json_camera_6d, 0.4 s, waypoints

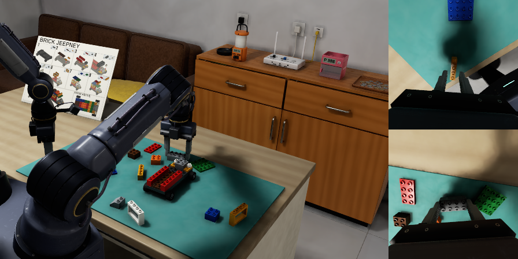R -57 84 1415, -5 90 43, 95 18 -27, 63. L -441 80 1268, -4 90 44, 28 43 -86, 28. Base. Camera 719, 5 -90 -43
{"right": {"position": [-0.057, 0.084, 1.415], "rotation": [0.321, -0.395, 0.861, 0.946, 0.178, -0.271], "gripper": 0.063}, "left": {"position": [-0.441, 0.080, 1.268], "rotation": [0.960, -0.086, 0.267, 0.277, 0.429, -0.860], "gripper": 0.028}, "base": [0.000, 0.000, 0.000]}

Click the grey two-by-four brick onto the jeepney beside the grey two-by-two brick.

{"right": {"position": [-0.055, 0.062, 1.399], "rotation": [0.328, -0.392, 0.859, 0.943, 0.181, -0.278], "gripper": 0.053}, "left": {"position": [-0.441, 0.080, 1.268], "rotation": [0.960, -0.086, 0.267, 0.277, 0.429, -0.860], "gripper": 0.028}, "base": [0.000, 0.000, 0.000]}
